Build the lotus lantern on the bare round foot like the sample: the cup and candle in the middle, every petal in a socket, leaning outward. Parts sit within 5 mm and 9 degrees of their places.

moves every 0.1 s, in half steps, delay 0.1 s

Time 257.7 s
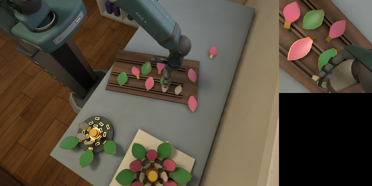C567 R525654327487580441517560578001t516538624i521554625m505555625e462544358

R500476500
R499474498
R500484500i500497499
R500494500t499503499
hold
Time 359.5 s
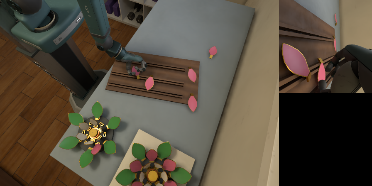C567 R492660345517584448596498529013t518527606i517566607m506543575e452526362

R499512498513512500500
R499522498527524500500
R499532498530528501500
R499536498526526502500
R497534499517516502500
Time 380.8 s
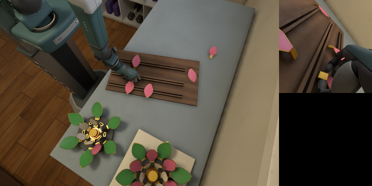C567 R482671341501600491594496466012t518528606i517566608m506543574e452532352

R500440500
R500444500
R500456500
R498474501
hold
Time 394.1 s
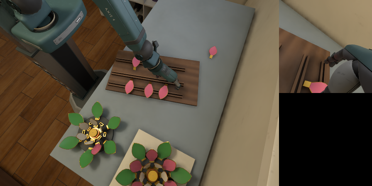C567 R527652330504599512584503446085t515498624i521596627m504599625e452529356

R485488449549574522500t500513500i500493499m500488500
R484496447548580523500t500515500i500490499m500488500
R482500448544584525500t500516500i500488500m500488500
R482504447538584526500t500512500i500488500m500488500
R482512448534582527500t500508500i500488500m500488500
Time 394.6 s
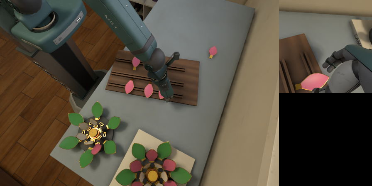C567 R524650319508587549525546415047t515519624i521581625m504581625e451531349

R483522455527576527500t500501500i500489500m500489500
R487532466517556520500t500502500i500495500m500495500
R493538481509532513500t500499500m500499500
R496526493505514506500t500503499i500498499m500499499
Rt500502500i500498500m500498500
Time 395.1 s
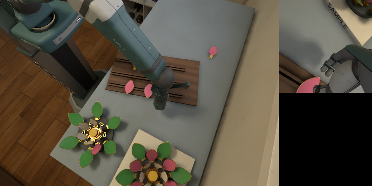C567 R521657310520580557473560425032t515524624i521571625m504571625e454544342

R500500500500500500500t500503500i500498500
Rt501506499i500496500m500498500
R500504500t500499500i500501500m499500500
R497522504500502500500t500498500i500500501
R495538507500506500500t500497501i500501500
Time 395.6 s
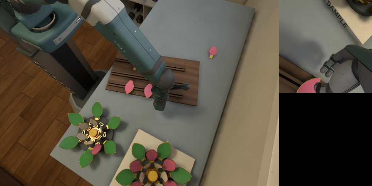C567 R521658310521580557473560425025t515528624i521568625m504568625e455545341

R495544512500506500500
R499540516499506498500m501500500
R505524522
R508508525
R511500526
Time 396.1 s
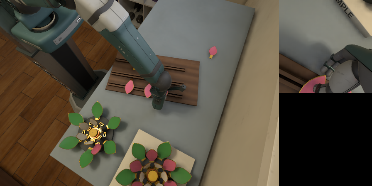C567 R521667314523580555469560426028t515525625i521568625m504569625e457549342

R511498526
R510490520
R508480516
R505472513
R504470512
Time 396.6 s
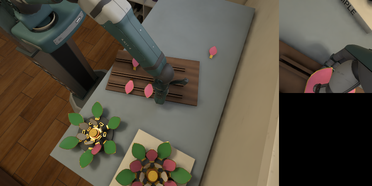C567 R524664320524580555470560426028t515525625i521568625m504569625e458547345

R506472512
R505476513t500506500i500496500m500495500
R502486508
R500496500
R497504495t500505500i500496500m500495500
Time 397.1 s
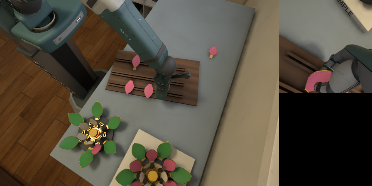C567 R524658323524580555470560426020t515530625i521565625m505565625e457542348

R497506495t500505500i500496500m500495500
R497504495t500505500i500496500m500495500
R499504494t500505500i500496500m500495500
R499504494t500505500i500496500m500495500
R497504495t500505500i500496500m500495500
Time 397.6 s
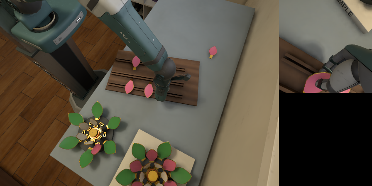C567 R524660321523580555470560426007t516536625i521560625m505558625e457543347

Rt500505500i500496500m500495500
Rt500505500i500495500m500495500
Rt499501499i500497500m500500499
Rt500506498i500498499m500498499
R500496500t500510496i500496498m500497498
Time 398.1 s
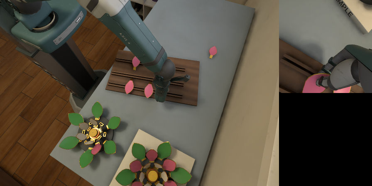C567 R524660320523580555470560426001t515539625i521555626m504555626e457544346

R500490500
R500482500t501510497m500496498
R500476500
R500468500
R500464500
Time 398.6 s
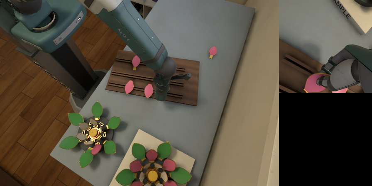C567 R524656321524580555470560426000t516541625i521556625m504554625e456542347

R500474500
hold
hold
hold
R496472497
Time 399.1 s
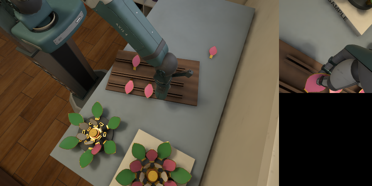C567 R524652320523580555470560426000t516541625i521556625m504554625e455539348

R490442494
R473416482
R454404467
R431408450501502502500
R415422436
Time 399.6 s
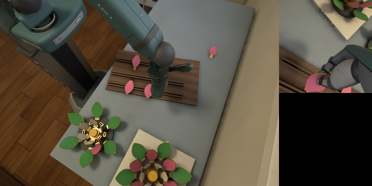C567 R517633315524580555470560426000t516541625i521556625m504554625e447528348

R403442429501502502500
R398458424501502502500
R395472423500504500500
R392482421500504500500
R392490421500506500500
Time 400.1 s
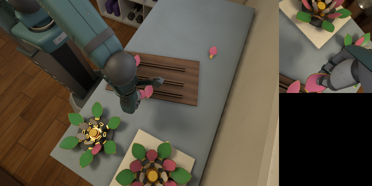C567 R490621296525580554467560427000t516541625i521556625m504554625e431516344

R392494421501506502500
R392498421501504502500
R391502419500504500500
R393506418500506500500
R394510420500506500500t500508497i499495498
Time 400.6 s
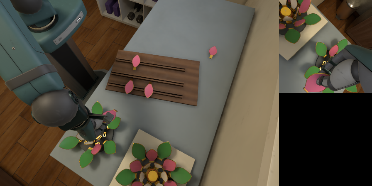C567 R462620274528580553463560429000t516541625i521556625m504554625e418515335

R394516422500504500500
R394522424500504500500
R400530428
R410538434
R426550444
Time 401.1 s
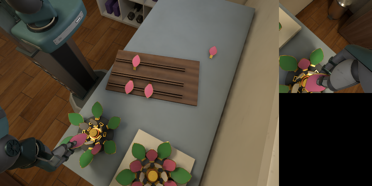C567 R434625253529580553461561431000t515541624i521555625m504554625e407521323

R441558456
R461562473
R479562486498502501500
R494556496
R502548504
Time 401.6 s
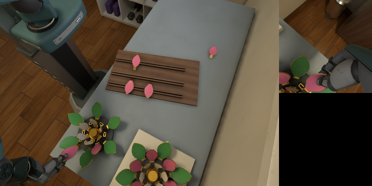C567 R423641245530580553460560431000t515541624i521555625m504554625e402533313

R505536509
R505526511500500500500
R505520511
R506516508
R505510504
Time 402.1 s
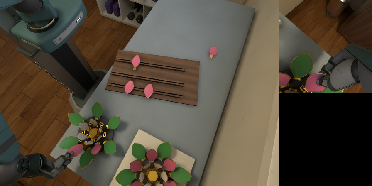C567 R424649247530580553460560431000t515541624i521555625m504554625e403536311

hold
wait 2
R501500502
R502502504500498500500
R501506502
R501510502
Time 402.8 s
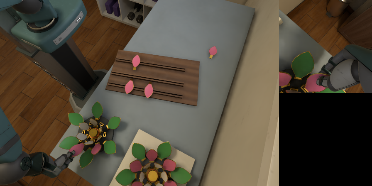C567 R425650247530580553460560431000t515541624i521555625m504554625e403537310

R501510502
R502508504
R503504505
R504500507
R505498511
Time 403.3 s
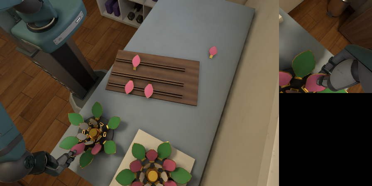C567 R425652248530580553461560431000t515541624i521555625m504554625e403537310

R505498513
R504498512
R502500508
R503504505
R502506504
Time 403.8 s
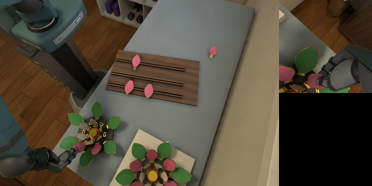C567 R426652251530580553461560431000t515541625i521555625m504554625e404536311

hold
hold
hold
Rt500505499i500498500m500499500
R500500500t500501500i500499500m500499500
Rt500498500i500502500m500502500
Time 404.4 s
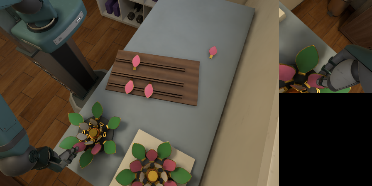C567 R426653251530580553461560431000t515540625i521555625m504554625e404536311

Rt500496500i500504500m500504500
Rt500492499i500508500m500508500
Ri500508500
Rt500496500i500502500m500504500
Rt500499500
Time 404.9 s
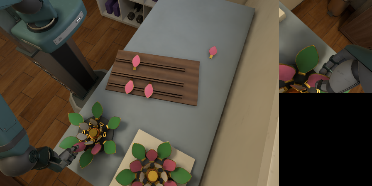C567 R426653251529580553461560431014t515532624i521563625m504561625e404536311

R495490496t500498500i501500500m500502500
R488472486
R491452487t500493500i500507500m500506500
R502436499
R527438531500498500500
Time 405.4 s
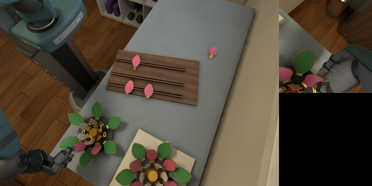C567 R425646249530580553461560431022t515528624i521565625m504565625e403534312

R560458573500494500500m500502500
R581476600500492500500
R588488610500490500500
R588494610500490500500
R588496610500488500500
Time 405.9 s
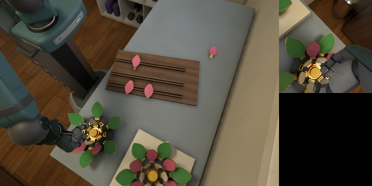C567 R442637271526580554465560428028t515525624i521568625m504568625e409520325

R586500611500486500500
R586506611501486502500
R586516611503484501500
R587526608500482500500
R579546601500484500500
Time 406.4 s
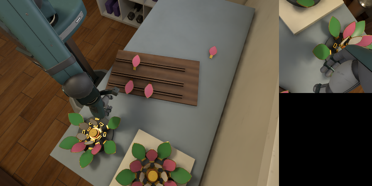C567 R464639301519580557475560424028t515525624i521568625m504568625e421513339

R568568589500486500500
R550576562500490500500
R526570534500494500500
R511550512
hold
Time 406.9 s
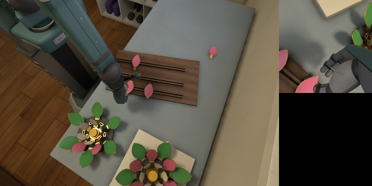C567 R477656318513580559483560422028t515525624i521568625m504568625e435521342

R500506500500500500500
hold
R499500498
R500510500
R498530505500502500500
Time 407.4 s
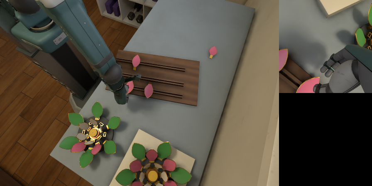C567 R477657318513580559483560422028t515525624i521568625m504568625e437523341

R497542513500504500500
R499542516
R501532520500502500500
R504516525500502500500
R506504529
